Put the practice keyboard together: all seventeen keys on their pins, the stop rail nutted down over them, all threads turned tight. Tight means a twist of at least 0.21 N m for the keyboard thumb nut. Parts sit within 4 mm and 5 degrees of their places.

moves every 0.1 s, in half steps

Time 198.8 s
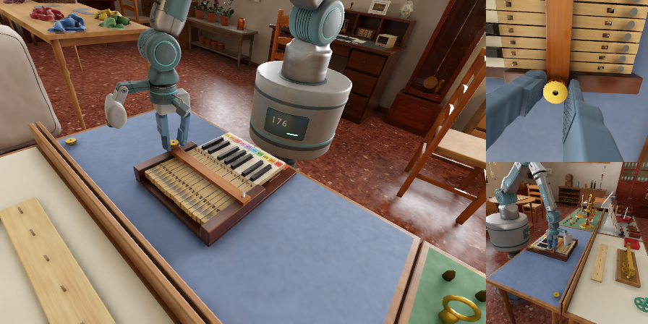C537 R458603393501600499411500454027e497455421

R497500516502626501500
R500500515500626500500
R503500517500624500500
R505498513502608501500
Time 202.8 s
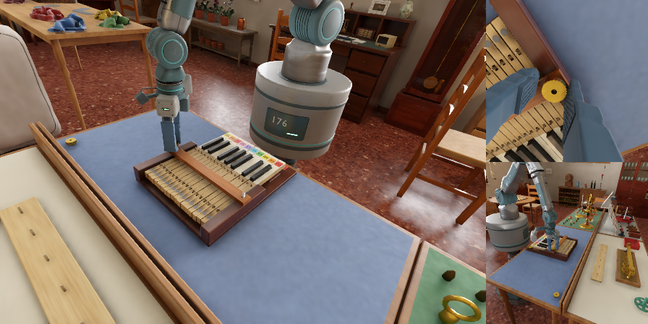C537 R461602399500600500497500600036e498453424

hold
R502498501
hold
hold
R502498501499502502464
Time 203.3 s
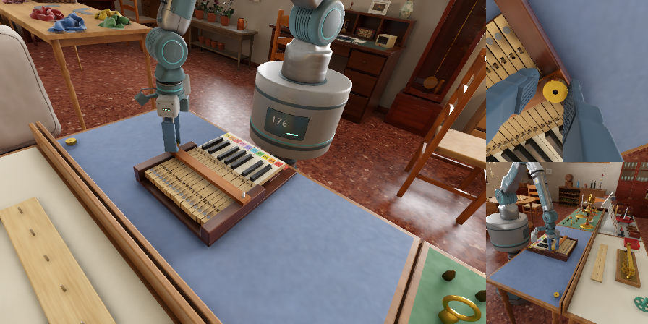C537 R461602399500600500496500600036e498453424

hold
R502496501500500500500
hold
hold
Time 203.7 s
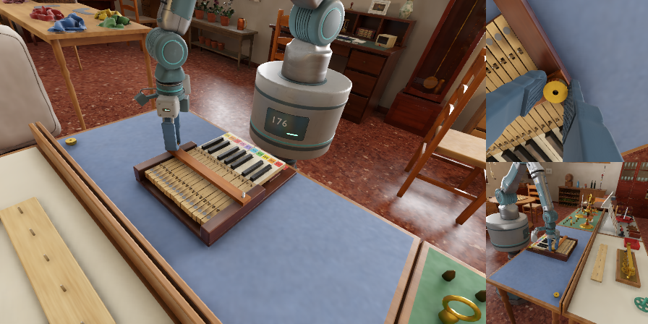C537 R461603399500600500496500600027e498453423

R504496502
R504496502498514499500
R508496501498540499500
R511496500497574501500
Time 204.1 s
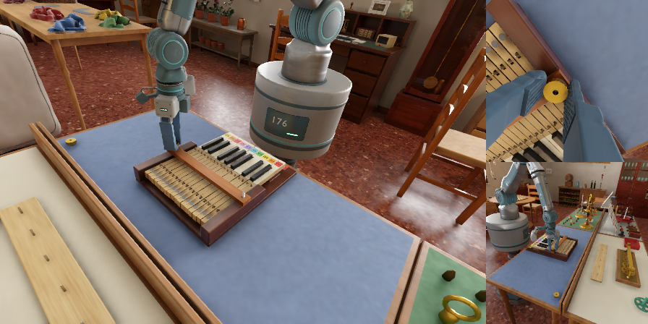C537 R461603399500600500514500599027e498453424

R514496498499604502500
R516496494498622499500
R515496491498628499500
R511496490496628498500
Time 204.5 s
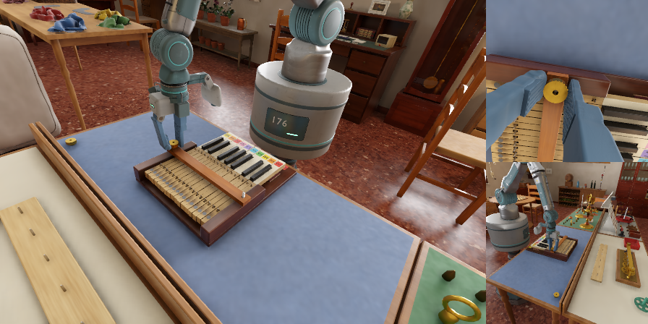C537 R463603398500600501576500565027e499453422

R508496486498628499500
R506496487496630500500
R502496486497630501500
R498496486497630501500
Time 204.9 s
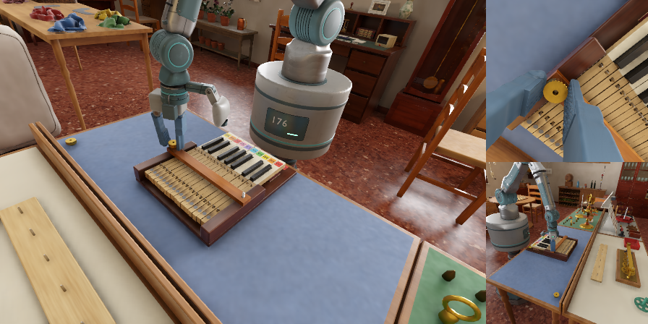C537 R464603394500600501596500471027e500453421

R495496487497628501500
R491496490497628501500
R490496493497628501500
R487496494499628502500
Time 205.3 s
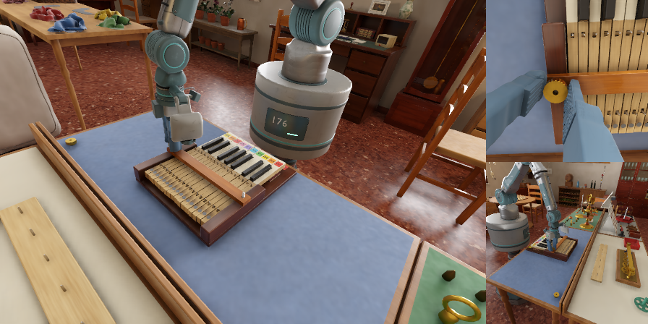C537 R462603392500600500538500407027e499454420

R487496499499628502500
R486496502499630502500
R487496505499630502500
R488496508499628502500
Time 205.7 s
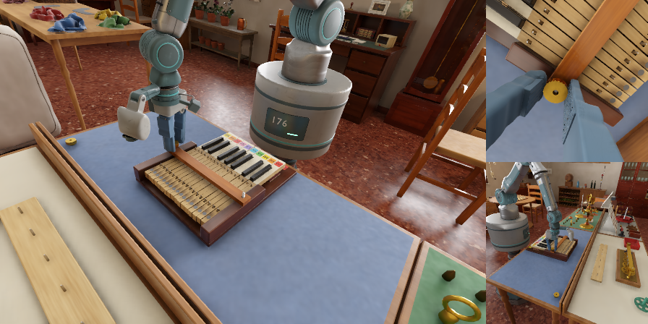C537 R459603392501600500451500413027e498455420

R491496511499628502500
R492496514499628502500
R495496515499628502500
R499496517500628500500
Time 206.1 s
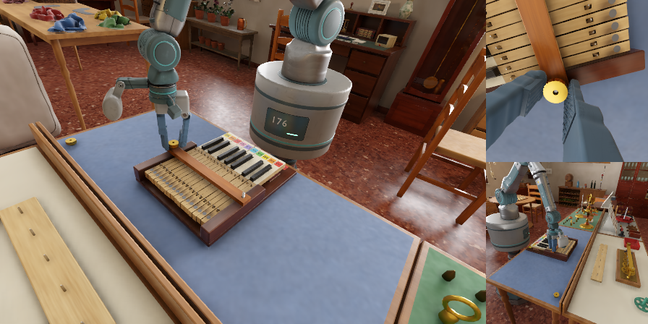C537 R458603395500600499401500484027e497455422

R503496519502628501500
R506496516502618501500
R507496514500598500500
R507496510500570500500
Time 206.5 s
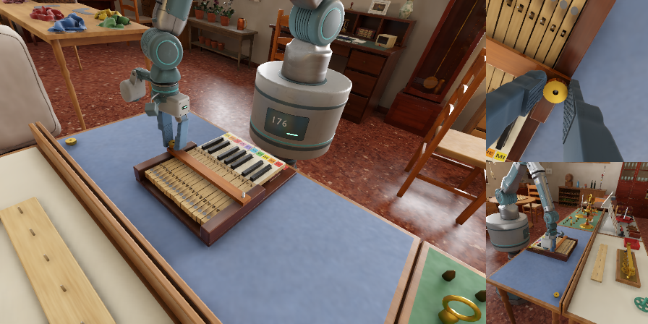C537 R458603397499600499418500557027e497454423

R506496507501544498500
R505496504501522498510
R503496503501508498509
hold
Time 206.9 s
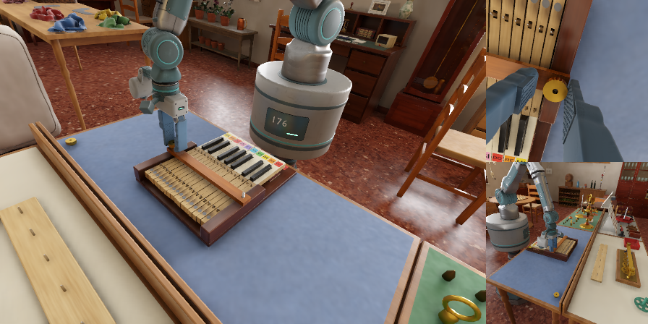C537 R458603398500600500427500568037e497454424

hold
R500498500500490500500
R497498501499474502500
R492498499499444502500
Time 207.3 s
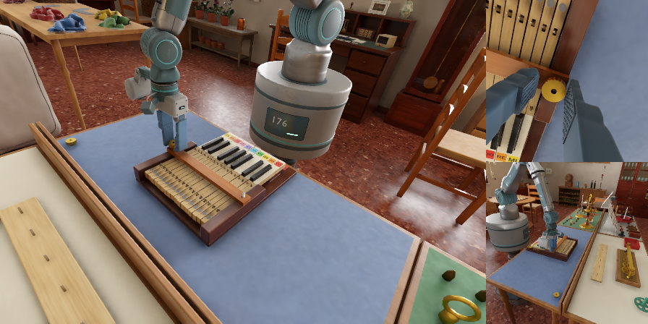C537 R458603398500600500419500559036e497454424

R492498492502408501500
R494498484502382501500
R502498481500372500500
R504496480500370500500
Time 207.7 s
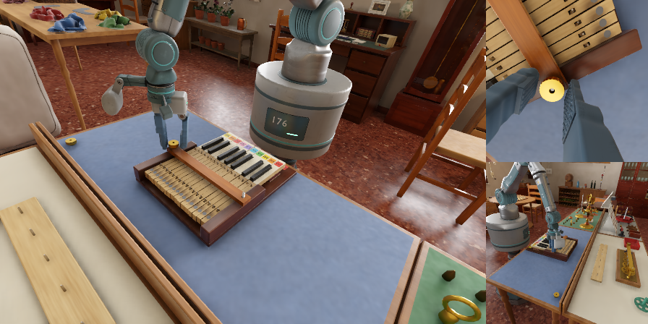C537 R457603395500600500401500483036e496456422

R510496483500370500500
R514496484499372502500
R516498488500372500500
R517498490500372500500
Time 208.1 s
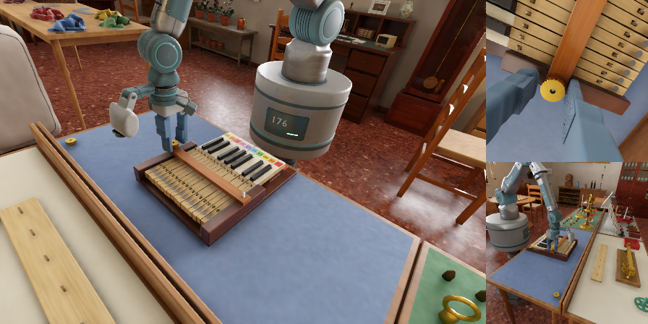C537 R459603391500600501452500412036e498456420

R520498494500372500500
R522498499500372500500
R523496503500370500500
R520496509500370500500
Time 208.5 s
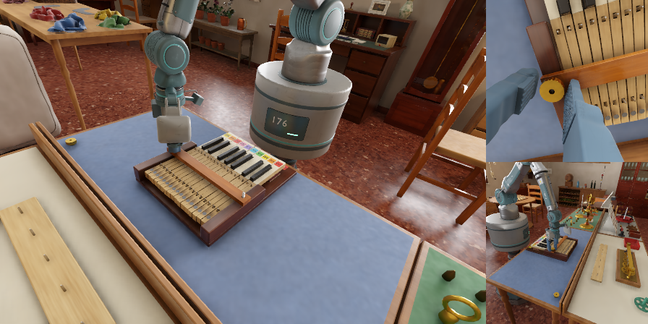C537 R463603391500600500539500408036e500455419

R517496512500372500500
R515498515500372500500
R514498517503372499500
R509498519502372501500
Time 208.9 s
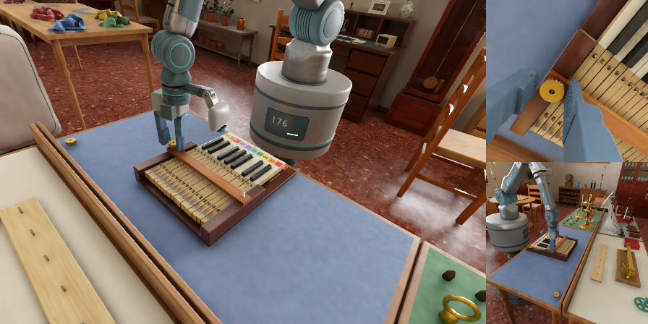C537 R465603394500600500596500472036e500453420

R504498519500372500500
R499498522500372500500
R496496520502370501500
R491496516502370501500
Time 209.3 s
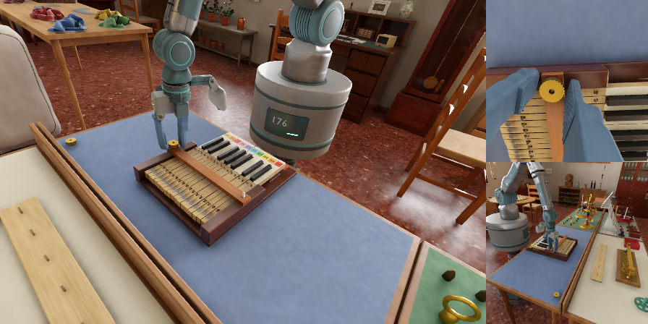C537 R465603398500600500582500557036e500453423

R490498513502372501500
R486498511502382501500
R488498508502396501500
R490496502500420500500
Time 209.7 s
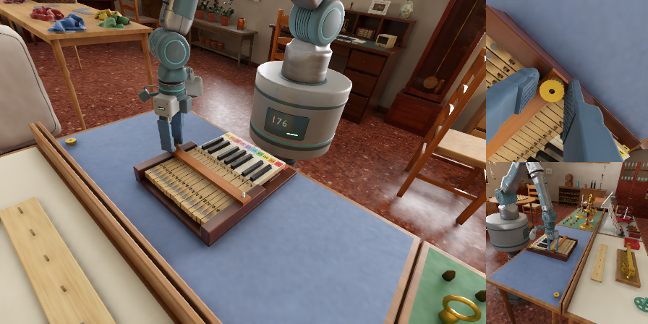C537 R462603400500600500518500598036e498453424

R495498496500442500500
R498498495499464502500
hold
hold
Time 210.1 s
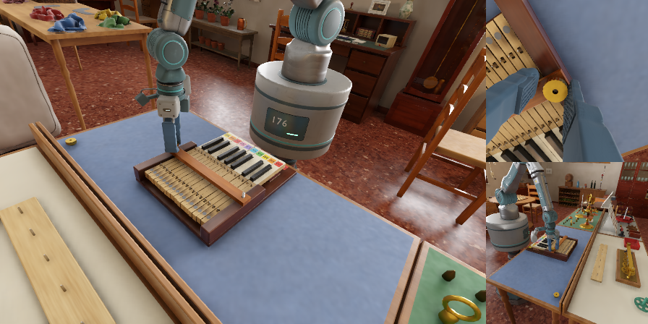C537 R461603399500600500496500600036e498453424

R502496501
hold
R502496501500500500464
R502498501
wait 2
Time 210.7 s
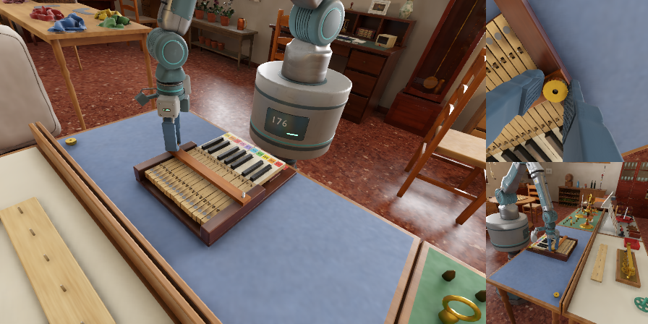C537 R461603399500600500496500600027e498453424

hold
hold
R502496501500504500500
R504496500500528500500
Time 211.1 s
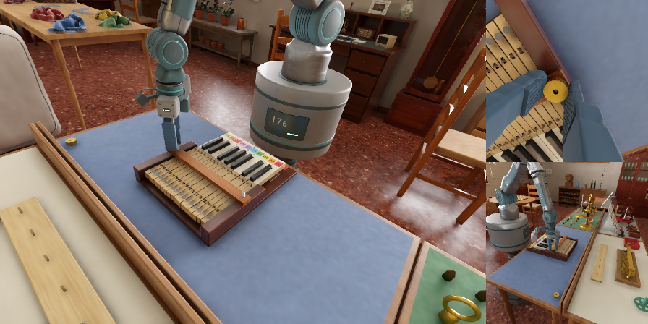C537 R461603399500600500497500600027e498454423

R509496500500556500500
R512498499497590501500
R515498496497614501500
R514498493498626499500
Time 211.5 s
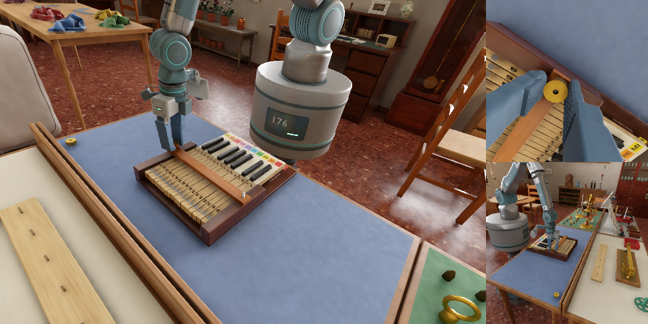C537 R462603398499600500540500592027e499453423

R513498490498628499500
R509498489498628499500
R506498487498630499500
R504498486496630500500
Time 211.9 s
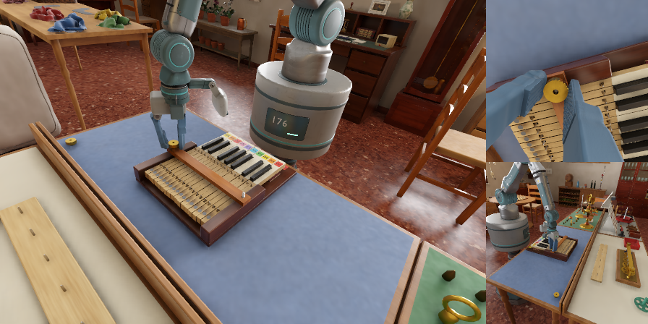C537 R464603396500600501599500516027e500453421

R499498487496630500500
R497498488497628501500
R493496490498628499500
R492498492498628499500
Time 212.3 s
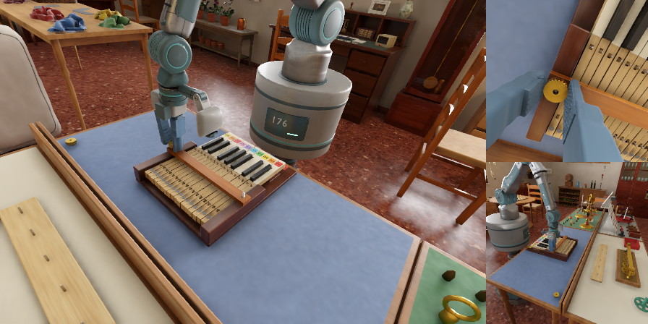C537 R463603393500600500574500433027e500454420

R489498495497630501500
R488498497499630502500
R488498501499628502500
R488498503499628502500
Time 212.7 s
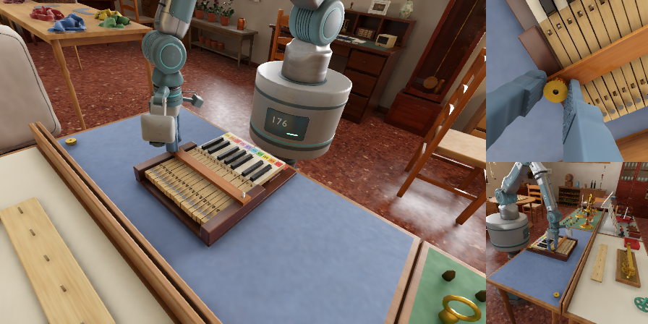C537 R461603392500600500494500400027e498455420

R489498506499628502500
R491498509499630502500
R493498512499628502500
R496498514499628502500
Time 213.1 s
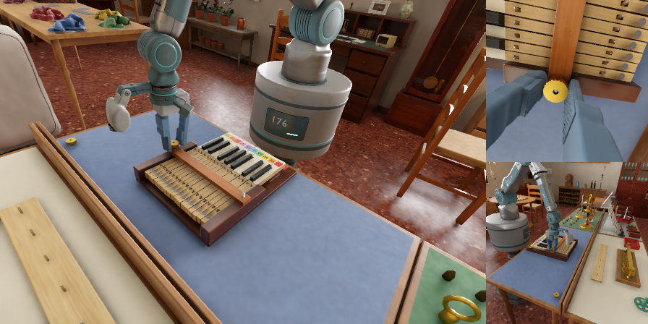C537 R458603393500600500418500443027e497456421

R498498514499628502500
R502498516500630500500
R504498515500626500500
R505498513500608500500
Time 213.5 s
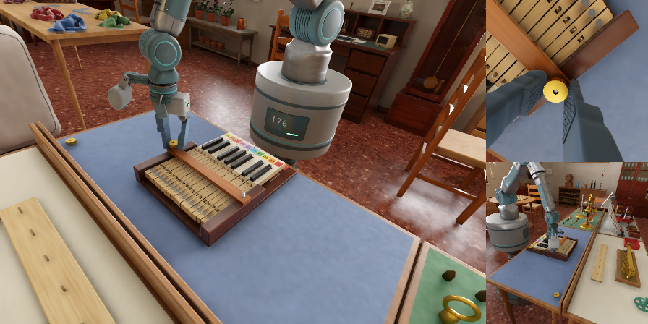C537 R458603396500600500401500517027e497455423

R507498510500586500500
R506498507500558500500
R505498504500534500510
R504498502500514500509
